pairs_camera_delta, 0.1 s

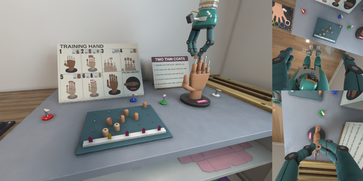R 253 -157 478, -1 91 41, -42 -37 83, 7, tips 0 -12 145, 12 11 147, -12 11 147. L -95 -217 158, 0 93 38, 88 -18 44, 126, tips 0 75 145, 12 -74 147, -12 -74 147. Base. Head -28 22. Camera 264, 0 -93 -37

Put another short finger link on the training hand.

R: position x=+0 y=+13 z=+5 grip=-7 thumb thumb_x=+0 thumb_y=+9 thumb_z=-4 index index_x=+0 index_y=-9 index_z=-4 middle middle_x=+0 middle_y=-7 middle_z=-3 | L: position x=+0 y=+0 z=+0 | base forward=+0 left=+0 turn_left=+0.0 | head pan=-0.1 tilt=-0.1
